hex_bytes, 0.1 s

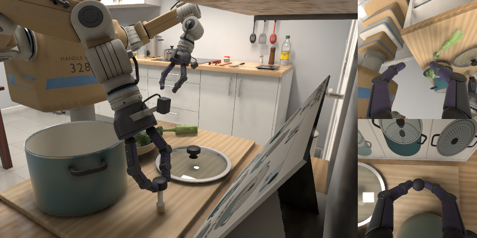R -32 260 414, 40 88 -25, -53 0 -85, 21, tips 0 -17 146, 0 21 146. L -34 192 921, -37 87 -32, 66 0 -75, 52, tips 0 35 146, 0 -34 147. Base. Camera 341, 0 32 95, 100 -2 0

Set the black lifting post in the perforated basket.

7FB7DD79D800800800F2E800800800800800800800800800800800800952800800800800800800800800800
